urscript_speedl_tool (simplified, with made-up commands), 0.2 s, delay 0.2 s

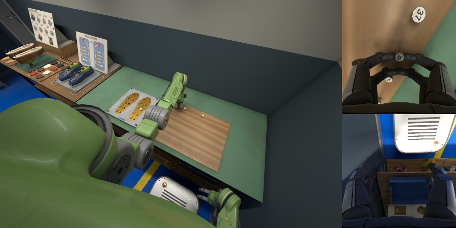R 239 850 -19, 0 100 0, -89 0 46, 126, tips 18 -74 147, 18 74 147, -18 74 147, -18 -74 147. L 65 700 571, 5 100 0, 14 0 99, 12, tips 18 15 130, 18 -14 131, -18 -6 129, -18 5 130. Base. Head 27 54. Camera 1536, 0 81 58, 100 0 0

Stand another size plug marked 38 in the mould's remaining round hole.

right: speedl(in_tool([0.000, 0.000, 0.000, 0.00, 0.00, 0.00]), a=5)
right: rq_move(0)
right: set_thumb([0.000, 0.000, 0.000])
right: set_index([0.000, 0.000, 0.000])
right: set_middle([0.000, 0.000, 0.000])
right: set_ring([0.000, 0.000, 0.000])
left: speedl(in_tool([0.060, -0.003, -0.112, 0.00, 0.00, 0.00]), a=5)
left: rq_move(255)
left: set_thumb([0.000, 0.000, 0.000])
left: set_index([0.000, 0.000, 0.000])
left: set_middle([0.000, 0.000, 0.000])
left: set_ring([0.000, 0.000, 0.000])
set_base([0.000, 0.000, 0.00])
set_head([0.00, 0.00])
